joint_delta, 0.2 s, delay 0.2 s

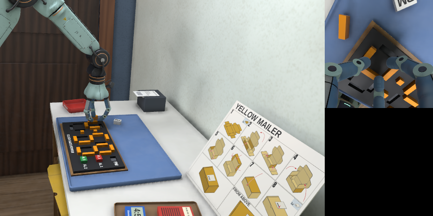R joints -22 17 110 -1 43 93, 398 184 914, -1 6 -100, 34 -94 -6, 30, tips 0 -24 146, 19 11 146, -20 12 146. Torso joints 227. Base. Camera 417 -1121 1463, 18 92 -35, 98 -15 10

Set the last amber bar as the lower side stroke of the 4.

R402552433441532470501t500500500i500500500m500500500
